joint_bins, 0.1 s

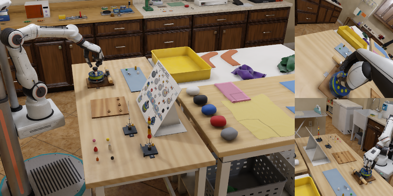R joints -20 -18 123 -37 51 27, 508 120 130, 0 1 -100, 99 -13 0, 24, tips 22 44 177, 34 89 178, 8 90 178, -14 59 91, -31 56 84. Torso joints 383. Base. Camera -268 -1876 999, 46 75 -48, 85 -53 -2

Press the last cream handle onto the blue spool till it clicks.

128 125 121 128 140 119 84 128 124 129 128 133 128 128 133 128 128 128 128 128 128 128 128 128 128 128
